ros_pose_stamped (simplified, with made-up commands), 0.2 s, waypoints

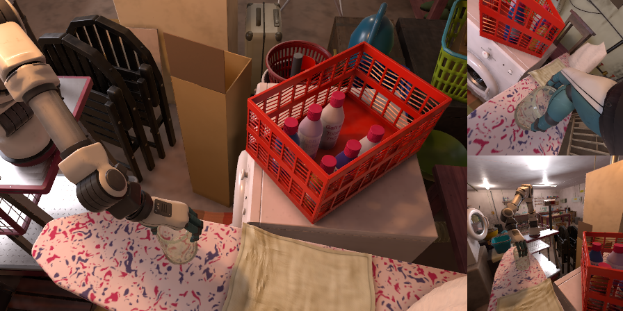R 818 -447 146, -1 -4 -100, 99 12 -2, 76, tips 16 -1 125, 21 90 126, 3 89 125, -13 85 122. Camera 975 -815 930, -3 60 -80, 100 4 -1
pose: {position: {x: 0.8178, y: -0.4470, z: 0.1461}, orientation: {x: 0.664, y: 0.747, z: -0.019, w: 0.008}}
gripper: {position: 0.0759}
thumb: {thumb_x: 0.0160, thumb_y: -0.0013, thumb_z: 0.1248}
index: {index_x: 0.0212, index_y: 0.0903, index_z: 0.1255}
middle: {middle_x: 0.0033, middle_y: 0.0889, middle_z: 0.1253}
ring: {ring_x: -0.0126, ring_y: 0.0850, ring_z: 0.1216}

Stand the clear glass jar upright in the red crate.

pose: {position: {x: 0.8259, y: -0.4253, z: 0.1913}, orientation: {x: 0.651, y: 0.758, z: -0.017, w: 0.042}}
gripper: {position: 0.0620}
thumb: {thumb_x: 0.0163, thumb_y: 0.0354, thumb_z: 0.1234}
index: {index_x: 0.0204, index_y: 0.0688, index_z: 0.1244}
middle: {middle_x: 0.0038, middle_y: 0.0753, middle_z: 0.1233}
ring: {ring_x: -0.0121, ring_y: 0.0795, ring_z: 0.1214}
